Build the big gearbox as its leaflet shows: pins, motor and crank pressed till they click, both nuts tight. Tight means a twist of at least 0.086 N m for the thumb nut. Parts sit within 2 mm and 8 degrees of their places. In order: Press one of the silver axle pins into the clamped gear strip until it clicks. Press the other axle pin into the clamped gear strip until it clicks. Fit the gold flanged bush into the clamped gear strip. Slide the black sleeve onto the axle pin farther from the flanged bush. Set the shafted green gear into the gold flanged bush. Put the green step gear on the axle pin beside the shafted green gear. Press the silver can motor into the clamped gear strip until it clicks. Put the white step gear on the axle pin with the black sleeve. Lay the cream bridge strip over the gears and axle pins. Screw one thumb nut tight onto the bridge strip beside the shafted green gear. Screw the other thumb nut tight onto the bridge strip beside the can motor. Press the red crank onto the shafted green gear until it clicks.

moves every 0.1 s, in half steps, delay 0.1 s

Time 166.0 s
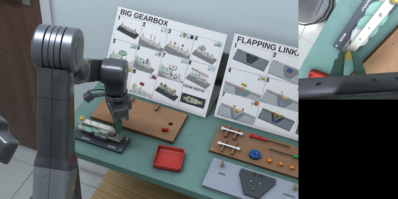C541 R480784542500600500489500599017e452662480

R499498499500612500500
R500498497500610500500
R500498497501610499500
R500498497501612499500
R500498497500604500500
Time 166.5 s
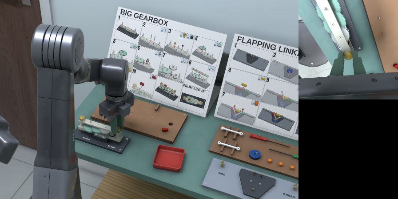C541 R480784542500600500581500559018e452662480

R500498497500564500500
R499498499500522500500
hold
hold
R499498499501516501500
